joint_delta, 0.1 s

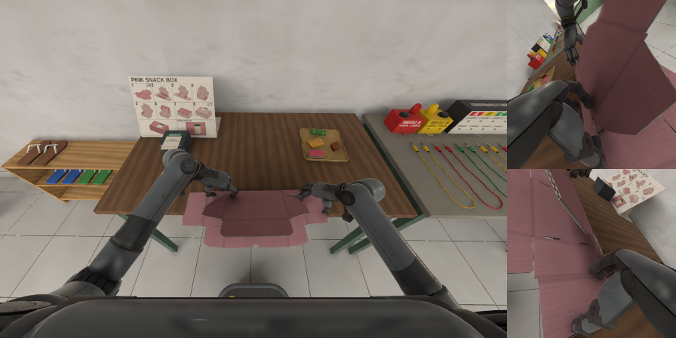R joints -11 36 -10 120 51 -65 -30, 444 -242 798, 2 0 -100, 66 75 1, 80, tips 17 -1 124, 28 95 125, 6 96 125, -17 95 121. L joints 9 29 -19 115 62 -85 -48, 458 118 844, 0 -3 -100, -10 99 -3, 30, tips 17 -15 108, 27 -78 109, 6 -44 75, -13 -40 67. Torso joints 677. Base. Head 0 52. Camera 120 1 1426, 63 0 -78, 0 -100 0

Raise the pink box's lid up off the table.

R511496487472497500497506t498500500i500500501m500512500r500499500 L555502516462526476504501t500500499i500500500m500500500r500500500 T499 B500500500
